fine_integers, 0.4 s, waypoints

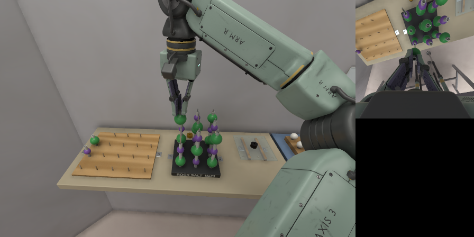R 626 37 264, 0 0 -100, -26 -97 0, 8. Camera 244 8 501, 81 8 -58, 9 -100 0
62562,3671,26442,31140,-4063,37,799

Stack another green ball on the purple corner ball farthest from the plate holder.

62627,3553,24877,31131,-4070,22,603
